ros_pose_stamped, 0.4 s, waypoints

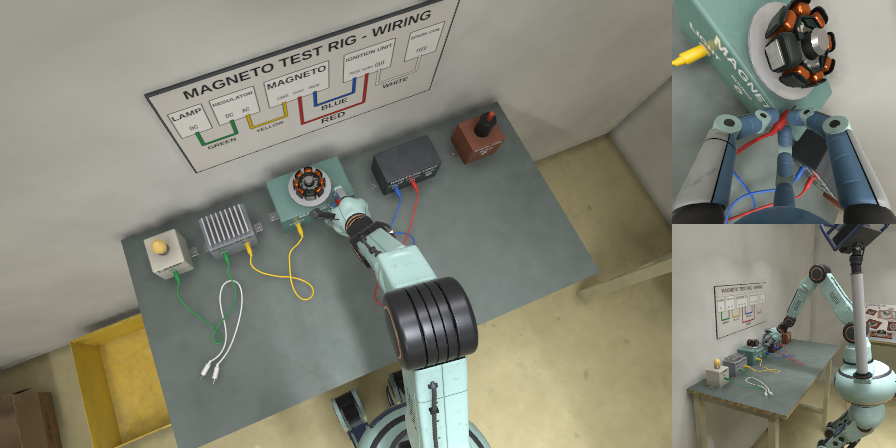R 563 -56 934, 70 0 -71, 35 -87 35, 12, tips 0 -15 146, 10 6 145, -12 9 146. Base. Camera 180 115 2003, 29 -13 -95, -38 -93 1
pose: {position: {x: 0.5632, y: -0.0559, z: 0.9338}, orientation: {x: 0.894, y: 0.237, z: 0.368, w: 0.097}}
gripper: {position: 0.0121}
thumb: {thumb_x: 0.0000, thumb_y: -0.0151, thumb_z: 0.1460}
index: {index_x: 0.0104, index_y: 0.0061, index_z: 0.1445}
middle: {middle_x: -0.0123, middle_y: 0.0086, middle_z: 0.1463}
base: {forward: 0.0000, left: 0.0000, turn_left: 0.000}

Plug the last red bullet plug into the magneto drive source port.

pose: {position: {x: 0.5604, y: -0.0554, z: 0.9293}, orientation: {x: 0.894, y: 0.237, z: 0.367, w: 0.096}}
gripper: {position: 0.0132}
thumb: {thumb_x: 0.0000, thumb_y: -0.0161, thumb_z: 0.1461}
index: {index_x: 0.0096, index_y: 0.0058, index_z: 0.1440}
middle: {middle_x: -0.0147, middle_y: 0.0081, middle_z: 0.1466}
base: {forward: -0.0001, left: 0.0000, turn_left: 0.000}
